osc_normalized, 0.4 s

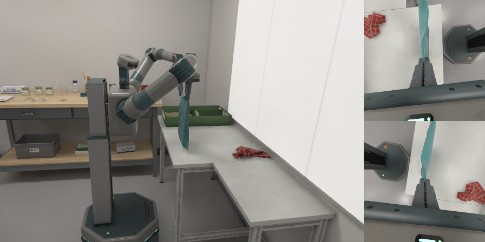R 458 -76 1172, 2 21 -98, 100 1 2, 3. L 458 124 1153, 8 -28 -96, -100 -7 -6, 3. Base. Camera 79 -1640 1536, 21 93 -31, 98 -20 4

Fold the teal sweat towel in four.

[-0.053, 0.002, -0.016, 0.074, 0.020, -0.020, 1.00, -0.054, 0.007, 0.051, 0.066, 0.053, -0.051, 0.99, 0.000, 0.000, 0.000]
